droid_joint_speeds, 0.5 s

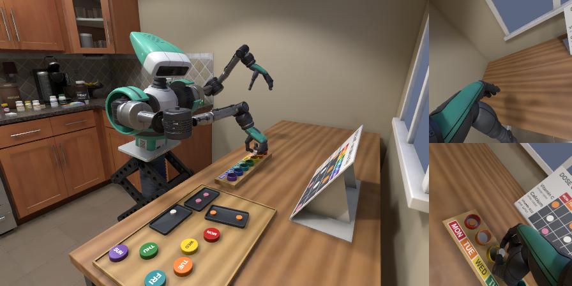R joints 100 17 -90 94 64 -77 67, 518 70 54, -14 -3 -99, 96 23 -14, 6, tips 18 31 107, 18 61 108, 6 44 69, -10 41 61, -22 40 55. L joints 124 85 -72 112 78 -104 45, 431 421 309, 1 0 -100, -91 -42 -1, 96, tips 15 12 123, 21 -106 124, 4 -106 125, -13 -107 122, -28 -104 102. Torso joints 209. Base. Camera 776 -893 464, -41 85 -34, 90 43 0

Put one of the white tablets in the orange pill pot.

[-0.02, -0.23, 0.01, -0.25, -0.02, 0.00, 0.00, 0.97, 0.000, 0.000, 0.000, 0.000, 0.000, 0.000, 0.000, 0.000, 0.000, 0.000, 0.000, 0.000, 0.000, 0.000, 0.000, 0.00, 0.00, 0.00, 0.00, 0.00, 0.00, 0.00, 0.00, 0.000, 0.000, 0.000, 0.000, 0.000, 0.000, 0.000, 0.000, 0.000, 0.000, 0.000, 0.000, 0.000, 0.000, 0.000, 0.000, 0.000, 0.000, 0.000]
